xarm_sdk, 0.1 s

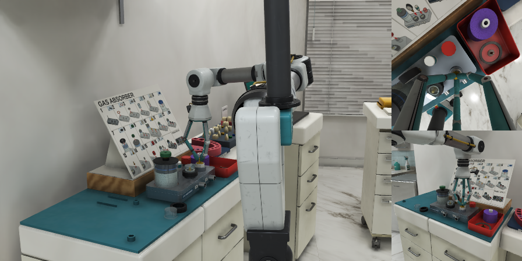R 301 -697 105, 0 0 -100, -98 -18 0, 3, tips 0 -9 198, 5 3 199, -7 4 199. Base. Camera -52 1101 665, 19 -95 -24, -98 -20 -1
arm.set_servo_cartesian([300.6, -696.5, 105.0, 179.9, 0.0, -79.9])
arm.set_gripper_position(12)
arm.move_thumb(0.0, -9.1, 198.3)
arm.move_index(5.0, 3.0, 199.0)
arm.move_middle(-6.9, 4.2, 198.8)
base.move(0.0, 0.0, 0.0)

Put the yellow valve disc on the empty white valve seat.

arm.set_servo_cartesian([300.1, -696.0, 98.4, 180.0, 0.0, -79.9])
arm.set_gripper_position(0)
arm.move_thumb(0.0, 0.3, 195.2)
arm.move_index(-6.3, -4.3, 193.7)
arm.move_middle(4.5, -3.5, 193.6)
base.move(0.1, 0.1, 0.0)
